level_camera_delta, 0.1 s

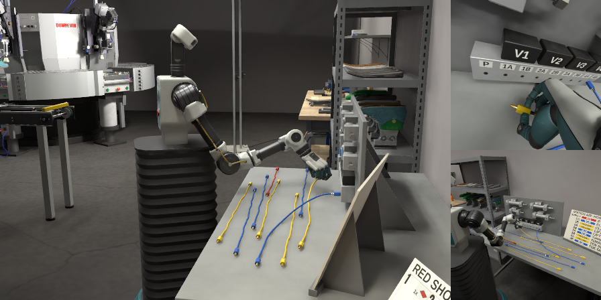R 411 605 2007, 14 97 20, 76 2 -65, 2, tips 18 34 106, 19 58 107, 7 45 62, -10 43 56, -22 42 50. Base. Camera 651, 0 22 97, 100 1 0

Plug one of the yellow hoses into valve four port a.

R493496476494518502498t502516490i502485491m500500500r500500499l500500500 B500500500
